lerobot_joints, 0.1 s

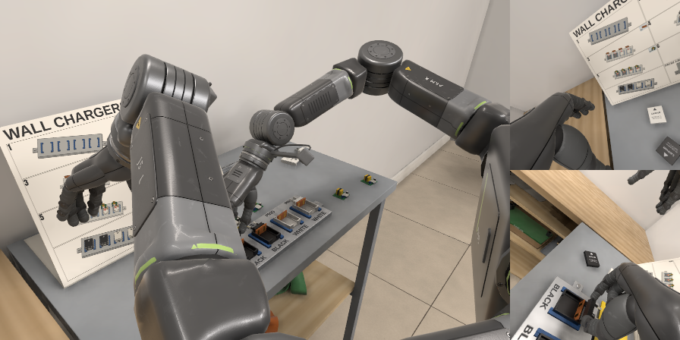R joints 115 27 -115 95 120 -31 -20, 509 15 54, 2 10 -99, 29 95 10, 15, tips 15 25 124, 15 66 125, 7 45 64, -10 42 58, -22 41 53. L joints 116 50 -85 97 77 -82 48, 567 239 208, 0 0 -100, -100 0 0, 96, tips 15 12 123, 21 -106 124, 4 -106 125, -13 -107 122, -28 -104 102. Torso joints 206. Base. Camera 232 551 525, 35 -80 -48, -91 -42 3
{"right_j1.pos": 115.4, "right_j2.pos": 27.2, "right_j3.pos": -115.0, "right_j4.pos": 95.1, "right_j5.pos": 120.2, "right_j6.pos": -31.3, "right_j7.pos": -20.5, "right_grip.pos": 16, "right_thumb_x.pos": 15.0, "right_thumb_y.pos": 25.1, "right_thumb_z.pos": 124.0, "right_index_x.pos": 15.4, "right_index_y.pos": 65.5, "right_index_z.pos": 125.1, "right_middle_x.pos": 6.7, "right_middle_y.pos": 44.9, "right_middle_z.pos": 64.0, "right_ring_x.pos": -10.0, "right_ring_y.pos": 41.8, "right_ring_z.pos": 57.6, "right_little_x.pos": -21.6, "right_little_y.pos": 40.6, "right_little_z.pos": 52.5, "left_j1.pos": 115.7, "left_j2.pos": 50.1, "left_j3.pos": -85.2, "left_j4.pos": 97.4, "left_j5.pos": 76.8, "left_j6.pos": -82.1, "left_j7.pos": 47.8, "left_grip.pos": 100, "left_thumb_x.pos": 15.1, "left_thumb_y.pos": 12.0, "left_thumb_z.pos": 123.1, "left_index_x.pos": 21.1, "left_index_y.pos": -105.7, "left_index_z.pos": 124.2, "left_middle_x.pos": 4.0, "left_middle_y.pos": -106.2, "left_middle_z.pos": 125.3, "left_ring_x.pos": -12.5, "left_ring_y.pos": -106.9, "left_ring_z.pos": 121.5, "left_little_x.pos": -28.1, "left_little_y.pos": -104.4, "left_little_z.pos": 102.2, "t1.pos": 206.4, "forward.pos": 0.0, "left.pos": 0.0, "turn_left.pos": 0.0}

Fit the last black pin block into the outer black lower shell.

{"right_j1.pos": 114.3, "right_j2.pos": 27.1, "right_j3.pos": -115.4, "right_j4.pos": 95.1, "right_j5.pos": 119.4, "right_j6.pos": -30.4, "right_j7.pos": -20.5, "right_grip.pos": 0, "right_thumb_x.pos": 16.1, "right_thumb_y.pos": 31.5, "right_thumb_z.pos": 122.7, "right_index_x.pos": 16.1, "right_index_y.pos": 59.5, "right_index_z.pos": 123.6, "right_middle_x.pos": 6.6, "right_middle_y.pos": 44.9, "right_middle_z.pos": 63.9, "right_ring_x.pos": -10.5, "right_ring_y.pos": 41.4, "right_ring_z.pos": 57.7, "right_little_x.pos": -20.9, "right_little_y.pos": 40.1, "right_little_z.pos": 52.8, "left_j1.pos": 115.7, "left_j2.pos": 50.1, "left_j3.pos": -85.2, "left_j4.pos": 97.4, "left_j5.pos": 76.8, "left_j6.pos": -82.1, "left_j7.pos": 47.8, "left_grip.pos": 100, "left_thumb_x.pos": 15.1, "left_thumb_y.pos": 12.0, "left_thumb_z.pos": 123.1, "left_index_x.pos": 21.1, "left_index_y.pos": -105.7, "left_index_z.pos": 124.2, "left_middle_x.pos": 4.0, "left_middle_y.pos": -106.2, "left_middle_z.pos": 125.3, "left_ring_x.pos": -12.5, "left_ring_y.pos": -106.9, "left_ring_z.pos": 121.6, "left_little_x.pos": -28.1, "left_little_y.pos": -104.4, "left_little_z.pos": 102.2, "t1.pos": 206.5, "forward.pos": 0.0, "left.pos": 0.0, "turn_left.pos": 0.0}
